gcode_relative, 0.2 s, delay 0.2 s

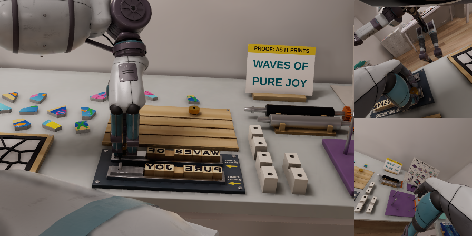R 774 -385 313, 0 0 -100, 100 0 0, 119, tips 21 -14 152, 30 130 154, 6 130 155. L 738 102 41, 1 -2 -100, 84 54 0, 14, tips 21 -38 153, 34 -73 154, 9 -72 154. Camera 26 -273 502, 84 32 -45, 37 -93 5

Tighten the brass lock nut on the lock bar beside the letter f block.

T1 G91 G1 X0.1 Y0.0 Z0.0
T2 G91 G1 X0.4 Y0.1 Z-0.2 A0.1 B0.3 C-10.5 S0.2
